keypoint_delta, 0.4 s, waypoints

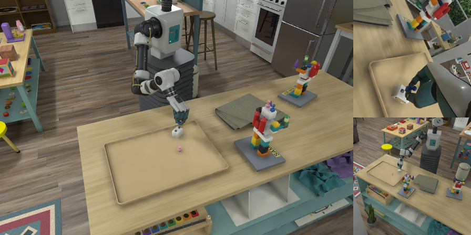R 10 755 929, -11 98 -17, 82 -1 -58, 3, tips 15 34 124, 16 58 125, 6 45 63, -10 43 56, -22 41 51. Base. Camera 833, 0 62 79, 100 1 0

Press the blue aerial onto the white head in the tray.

R500504500502501497495501502t501514496i502487495m500500500r499500500l500500500 B500500500
